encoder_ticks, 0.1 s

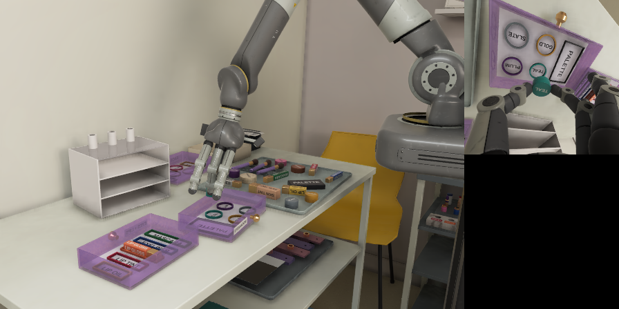R joints -1 34 8 118 21 25 -125, 555 135 86, 12 25 -96, -22 95 22, 33, tips 0 -29 175, 30 95 176, 0 27 177, -30 94 176. Torso joints 775. Base. Camera 91 1086 460, 38 -88 -26, -92 -40 1
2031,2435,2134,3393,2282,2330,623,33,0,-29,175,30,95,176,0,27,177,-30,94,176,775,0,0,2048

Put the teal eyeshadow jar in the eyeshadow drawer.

2057,2454,2159,3400,2303,2296,607,18,0,-22,173,30,95,176,0,17,175,-30,94,176,775,0,0,2048
